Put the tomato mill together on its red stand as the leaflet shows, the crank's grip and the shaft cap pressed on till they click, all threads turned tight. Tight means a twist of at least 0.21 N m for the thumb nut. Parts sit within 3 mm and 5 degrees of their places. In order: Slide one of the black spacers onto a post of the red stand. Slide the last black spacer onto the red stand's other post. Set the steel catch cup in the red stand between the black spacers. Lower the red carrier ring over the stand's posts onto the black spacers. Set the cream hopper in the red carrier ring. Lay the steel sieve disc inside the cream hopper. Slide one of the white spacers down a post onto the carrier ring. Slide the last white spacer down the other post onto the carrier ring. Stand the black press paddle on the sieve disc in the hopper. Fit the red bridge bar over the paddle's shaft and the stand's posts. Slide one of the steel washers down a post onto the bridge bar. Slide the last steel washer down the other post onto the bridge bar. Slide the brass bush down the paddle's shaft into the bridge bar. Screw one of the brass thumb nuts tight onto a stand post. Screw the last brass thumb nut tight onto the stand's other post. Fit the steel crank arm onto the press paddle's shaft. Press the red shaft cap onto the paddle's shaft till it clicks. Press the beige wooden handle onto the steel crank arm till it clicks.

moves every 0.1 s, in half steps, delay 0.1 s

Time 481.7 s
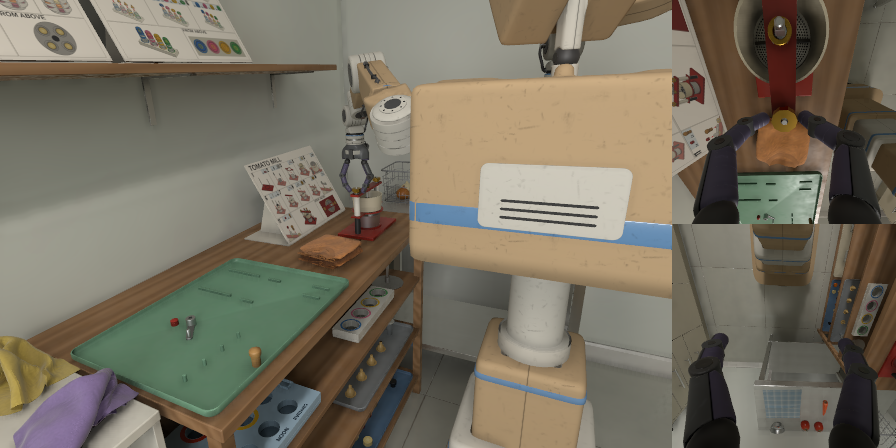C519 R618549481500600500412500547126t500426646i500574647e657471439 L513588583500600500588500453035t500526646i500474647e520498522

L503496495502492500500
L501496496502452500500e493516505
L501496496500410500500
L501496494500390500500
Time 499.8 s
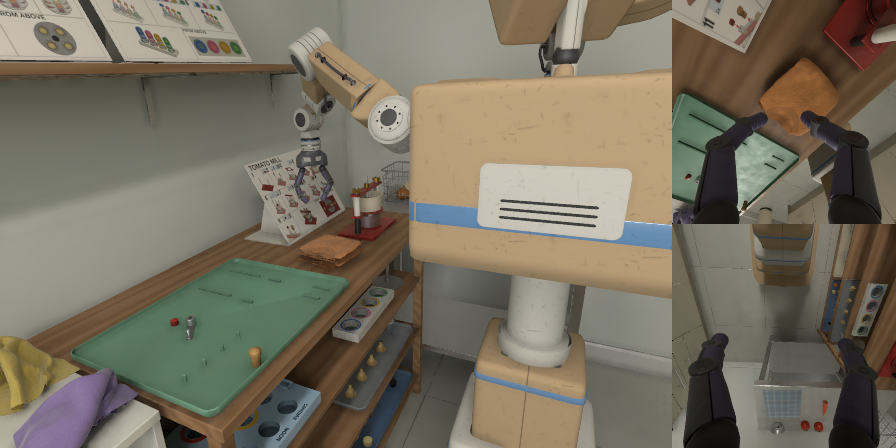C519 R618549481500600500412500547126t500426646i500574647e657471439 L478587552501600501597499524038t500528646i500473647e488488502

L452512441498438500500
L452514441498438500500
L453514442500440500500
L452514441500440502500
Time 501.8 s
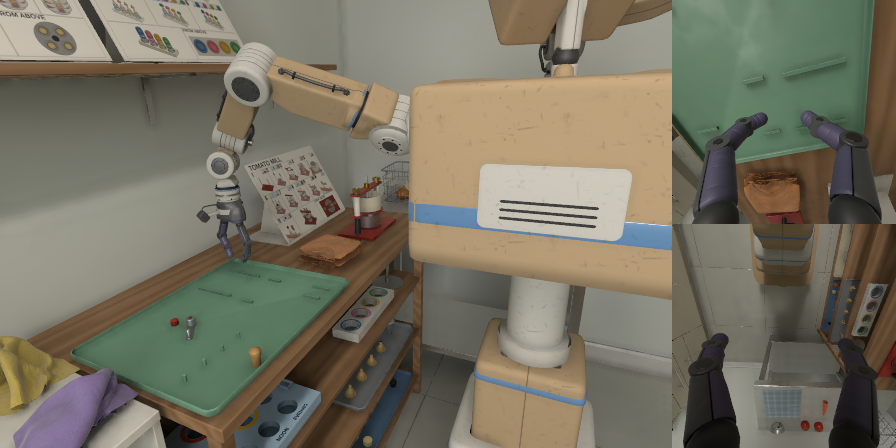C519 R618549481500600500412500547126t500426646i500574647e657472439 L431605491500600500420500560038t500528646i500473647e461498459

L463512429498436500500
L463512429500440500500
L460514423500442502500
L461514419500452502500
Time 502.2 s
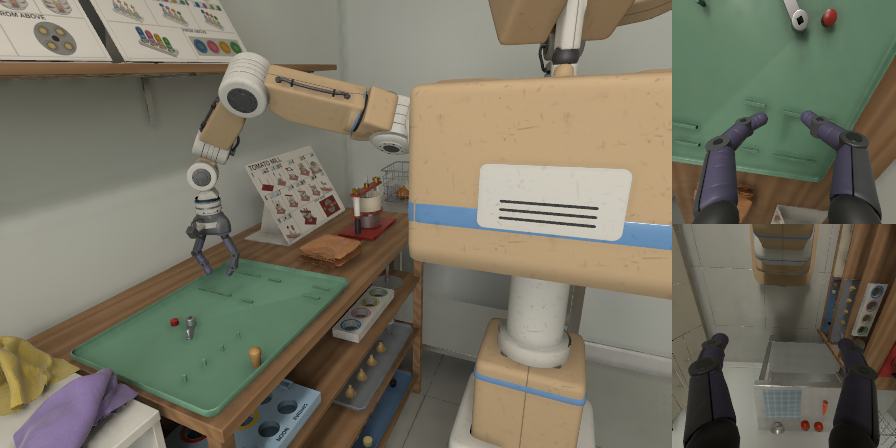C519 R618549481500600500412500547126t500426646i500574647e657471439 L422608476501600500402501518038t500528646i500473647e459502451

L463514417500460500500
L466514422500466500500
L471514432498470500500
L480512446498476502500
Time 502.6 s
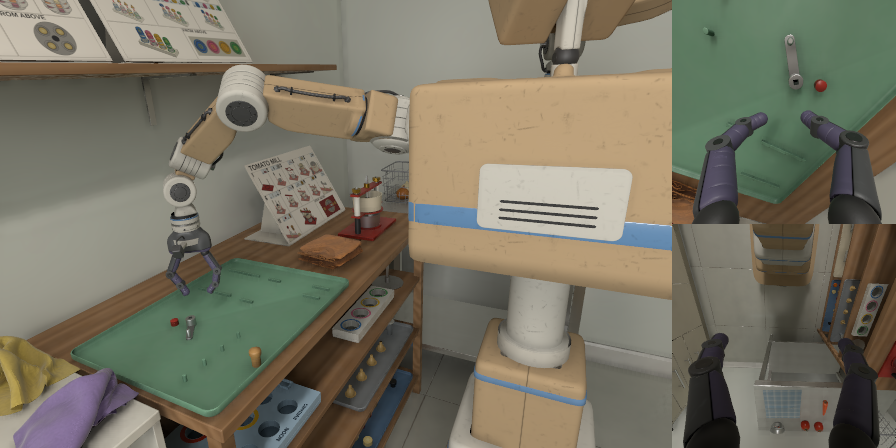C519 R618549481500600500412500547126t500426646i500574647e657472439 L414612460501600500401501489038t500528646i500473647e459508444

L486510462500484502500
L493506479500492502500
L498502490500496500500
hold
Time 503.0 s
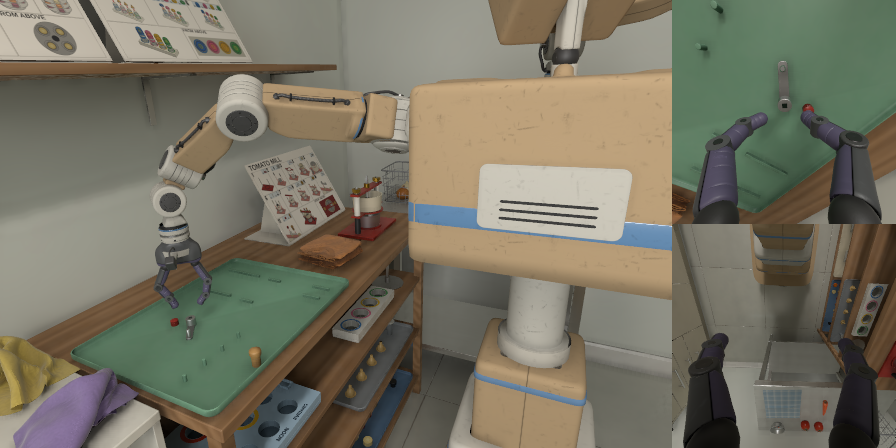C519 R618549481500600500412500547126t500426646i500574647e657472439 L411614453500600500402500479038t500528646i500473647e458512441

hold
hold
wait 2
L504498501
hold
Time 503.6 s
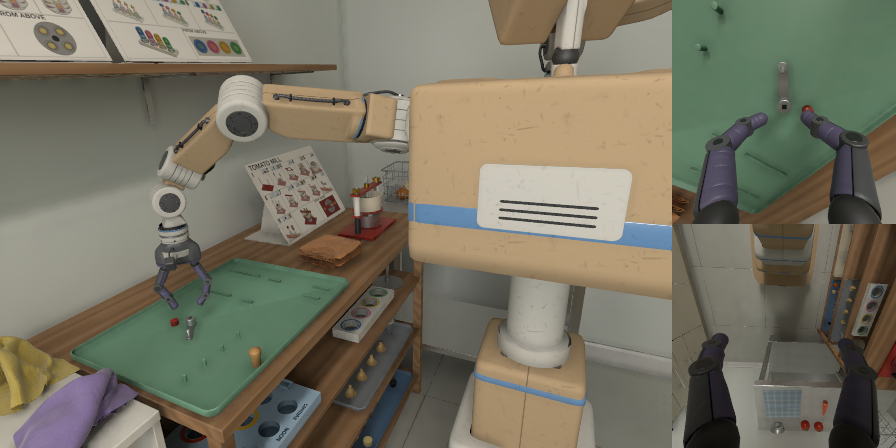C519 R618549481500600500412500547126t500426646i500574647e657471439 L411614453500600500402500478038t500528646i500473647e458512441

hold
hold
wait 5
L500512498t500497499i500504499
L500528498t500489497i500516495
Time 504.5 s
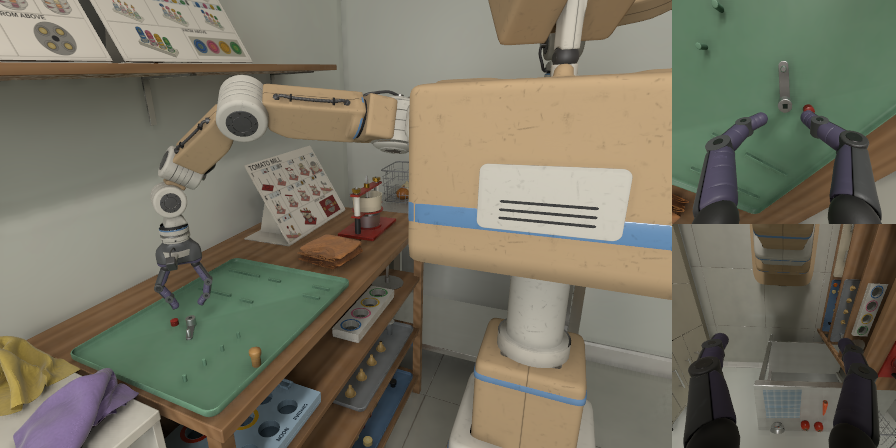C519 R618549481500600500412500547126t500426646i500574647e657471439 L411615453500600500402500478038t500528646i500473647e458512441

L500538500t500495499i500507498
L500542498498500502500t500488497i500517495
L500534498t500504502i500493503
L502520498
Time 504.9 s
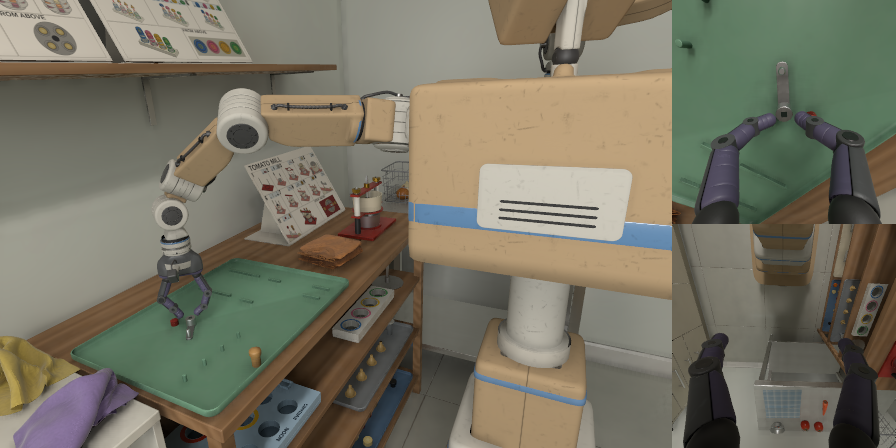C519 R618549481500600500412500547126t500426646i500574647e657471439 L411623453500600500402500478018t500519644i500485643e457519443

L502510498t500508502i500488504
Lt500503500i500495501
Lt500501500i500499500
hold
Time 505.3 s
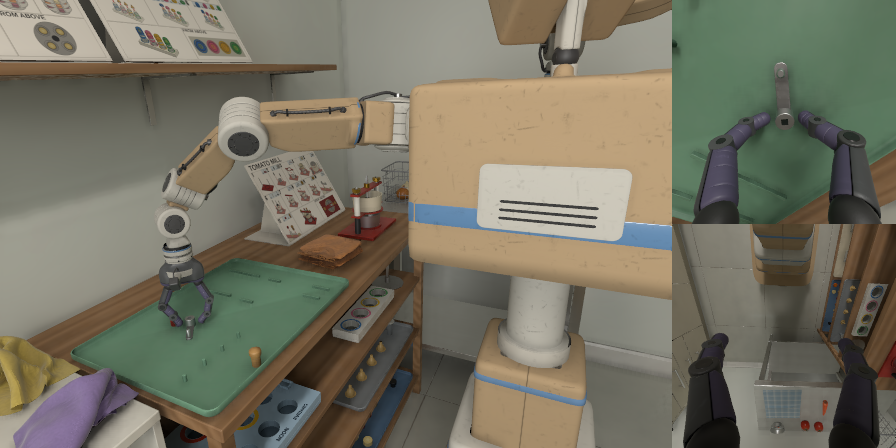C519 R618549481500600500412500547126t500426646i500574647e657471439 L411626453500600499402500478033t500525646i500476647e457521443

Lt500496500i500505500
hold
Lt500495500i500505500
Lt500496500i500505500
Lt500496500i500505500
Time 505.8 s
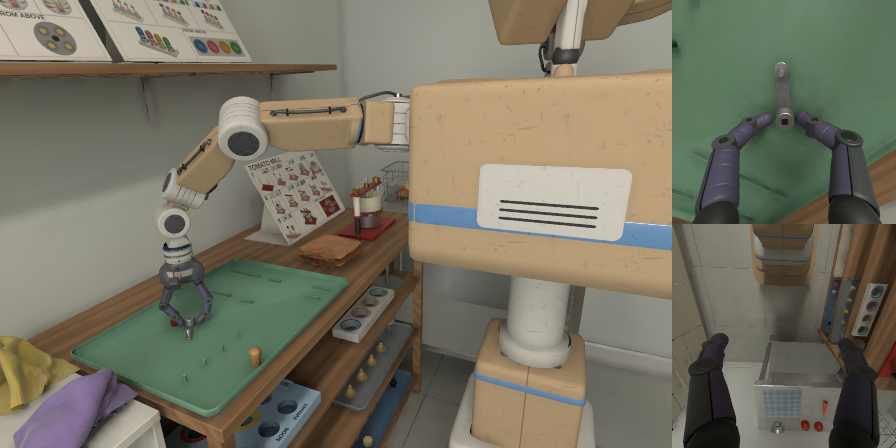C519 R618549481500600500412500547126t500426646i500574647e657471439 L411626453500600499402499478024t500521646i500480647e457521443

Lt500496500i500505500
Lt500496500i500505500
Lt500499500i500502499
Lt500491496i500515493
Lt500481491i500528485
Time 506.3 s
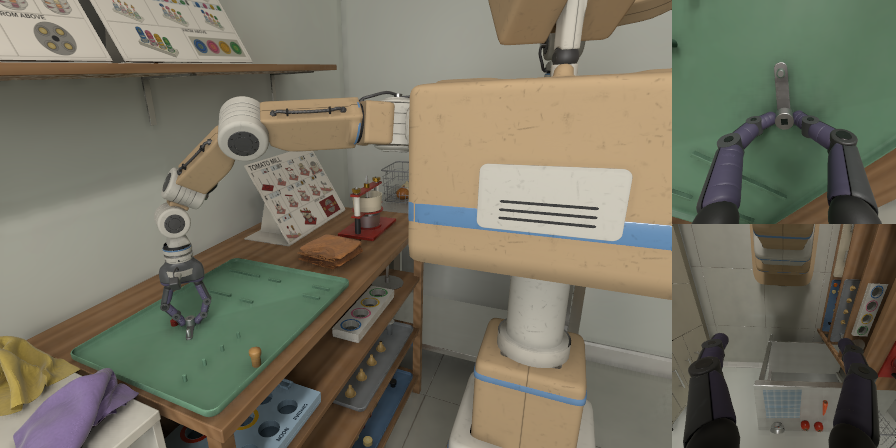C519 R618549481500600500412500547126t500426646i500574647e657471439 L411626453500600499402499478016t500517646i500484647e457521443

Lt500475487i500535479
Li500534480
Li500534480
hold
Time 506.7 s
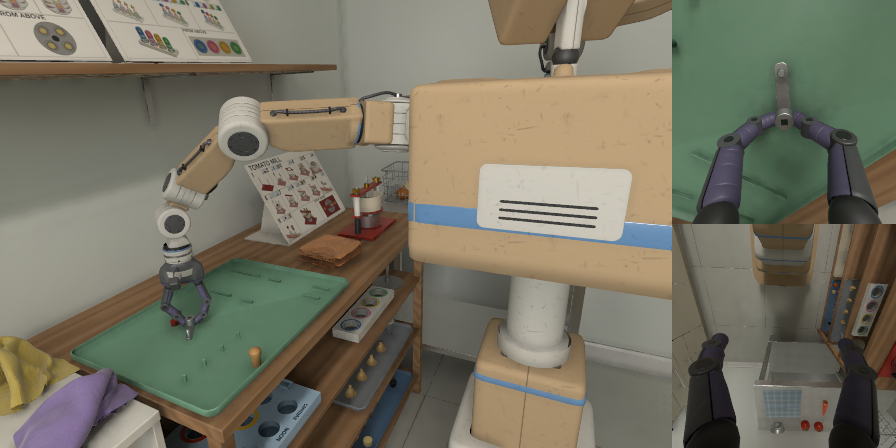C519 R618549481500600500412500547126t500426646i500574647e657471439 L411626453500600499402500478012t500515645i500486646e457521443

hold
L502484498
L502468498
L502452498
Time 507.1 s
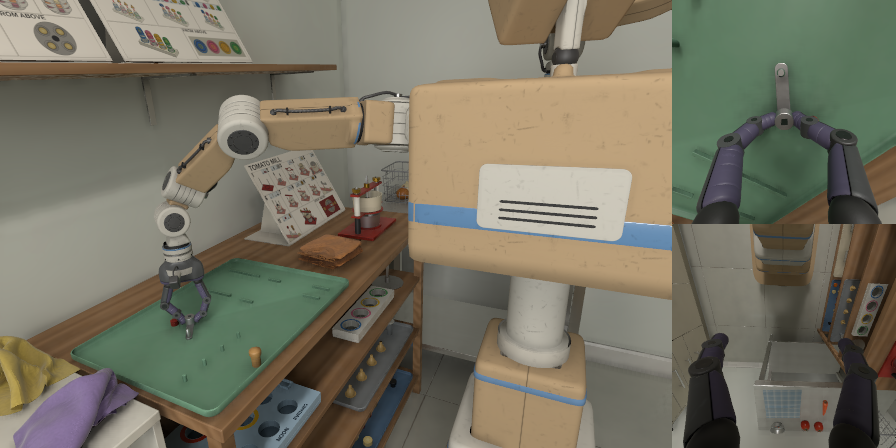C519 R618549481500600500412500547126t500426646i500574647e657471439 L411624453500600499402499478012t500515645i500486646e457520443

L504444497
L504452499
L502464500
L500480500
